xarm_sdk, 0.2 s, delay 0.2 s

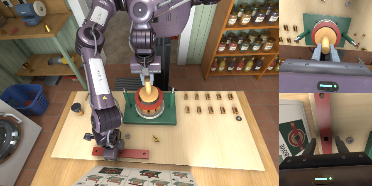R 645 -185 53, 0 0 -100, -100 2 0, 56. L 409 -50 246, 0 0 -100, -1 -100 0, 23. Base. Camera 832 -1 728, -60 -13 -79, -7 99 -11
right.set_servo_cartesian([645.0, -185.2, 53.0, 179.9, 0.0, -91.0])
right.set_gripper_position(436)
left.set_servo_cartesian([409.4, -49.8, 246.2, -179.8, 0.0, -0.7])
left.set_gripper_position(178)
base.move(0.0, 0.0, 0.0)

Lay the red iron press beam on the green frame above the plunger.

right.set_servo_cartesian([645.6, -184.6, 52.1, 180.0, 0.0, -90.9])
left.set_servo_cartesian([405.2, -54.0, 242.2, -180.0, 0.2, -0.8])
left.set_gripper_position(0)
base.move(0.0, -0.1, 0.0)
